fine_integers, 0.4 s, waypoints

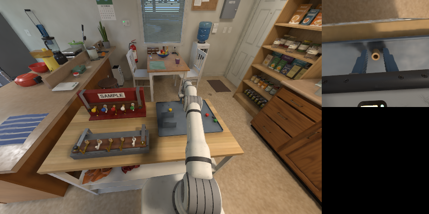R 812 -181 24, 6 0 -100, -1 -100 0, 32. Base. Camera 6 140 731, 73 -9 -68, -12 -99 0
81244,-18144,2358,31362,-128,893,3185,0,0,0

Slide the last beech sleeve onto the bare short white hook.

81323,-18147,2367,31363,-132,892,2177,9,1,0
